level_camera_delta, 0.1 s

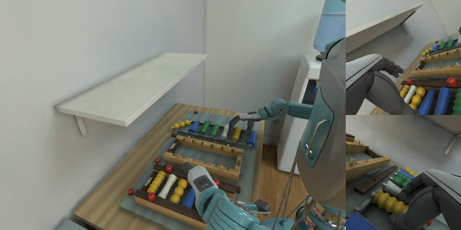R 285 569 768, -42 90 -13, -85 -34 39, 36, tips 15 21 124, 21 72 125, 4 72 125. L 47 448 353, -1 90 44, 39 41 -83, 96, tips 15 12 123, 21 -106 124, 4 -106 125. Base. Camera 618, -3 50 86, 100 6 0

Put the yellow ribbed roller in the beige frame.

R499506500500500500499t500500500i500499500m500499500 L500500500 B500500500
